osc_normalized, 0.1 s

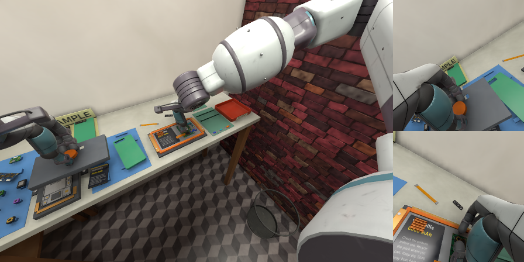R 663 -218 20, 0 0 -100, 98 -22 0, 8, tips 24 38 133, 26 78 135, 9 54 93. L 629 143 118, 2 -3 -100, -100 0 -2, 28, tips 21 -35 154, 34 -83 155, 9 -83 154. Base. Camera 248 -43 428, 60 -38 -70, -53 -85 0

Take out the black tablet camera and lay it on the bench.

[0.000, 0.000, 0.000, 0.000, 0.000, 0.000, 0.88, 0.000, 0.009, 0.000, 0.000, -0.010, 0.000, 0.000, 0.000, 0.000, 0.000, 0.000, 0.000, 0.000, 0.000, 0.000, 0.80, 0.000, 0.000, 0.000, 0.000, 0.000, 0.000, 0.000, 0.000, 0.000, 0.000, 0.000, 0.000]
